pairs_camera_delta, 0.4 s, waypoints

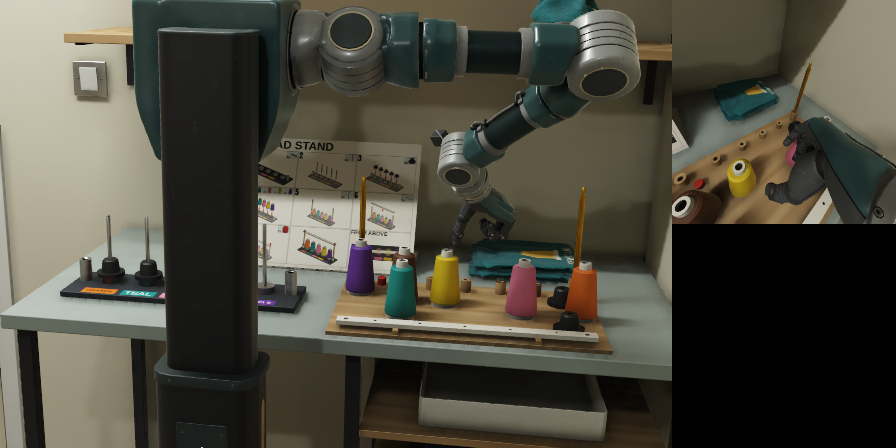R 260 25 1640, -19 77 61, 92 -8 38, 41, tips 15 8 125, 15 85 125, 6 44 74, -10 40 66, -22 39 60. Base. Camera 602, 2 -97 -26

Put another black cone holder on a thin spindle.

position x=+114 y=+35 z=-39 rotation rx=-1.9 ry=+24.4 rz=+6.2 grip=+1 thumb thumb_x=+0 thumb_y=+0 thumb_z=+0 index index_x=+0 index_y=+0 index_z=+0 middle middle_x=+0 middle_y=+0 middle_z=+0 ring ring_x=+0 ring_y=+0 ring_z=+0 little little_x=+0 little_y=+0 little_z=-1 | base forward=+0 left=+0 turn_left=+0.0
